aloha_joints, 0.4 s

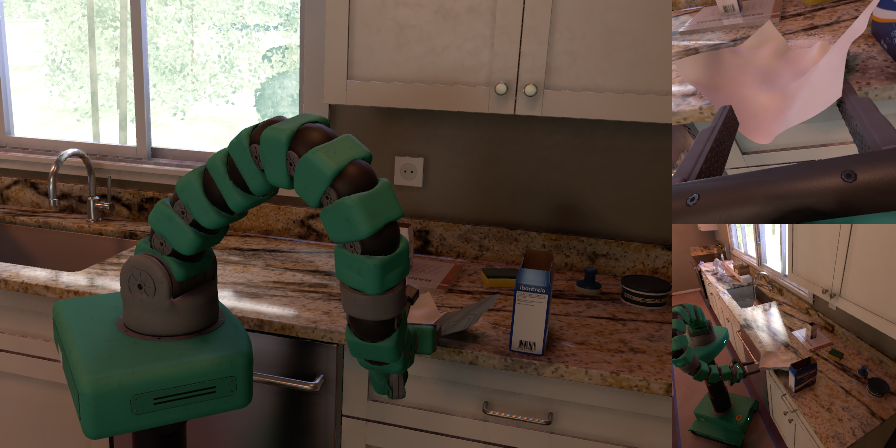R joints 52 18 12 32 64 21 -5, 460 -116 78, 69 69 -21, 72 -69 9, 80. Torso joints 423. Camera -260 -1191 619, 44 86 -26, 89 -45 3
[0.901, 0.322, 0.208, 0.563, 1.115, 0.366, -0.088, 0.72, 0.423]

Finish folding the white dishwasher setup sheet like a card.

[0.895, 0.304, 0.207, 0.576, 1.171, 0.349, 0.076, 0.72, 0.423]
